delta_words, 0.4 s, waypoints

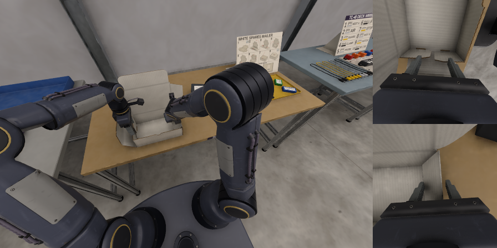R -60 552 470, -7 86 50, 95 -10 30, 55. L -280 513 380, 0 100 0, 29 0 -96, 68. Base. Head -18 52. Camera 598, 0 79 61, 100 0 0

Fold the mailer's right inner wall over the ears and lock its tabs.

R right 8 down 14 away 3 tipaway 1 tipright 4 close 10 L down 11 near 3 tipaway 0 open 1 B500500500
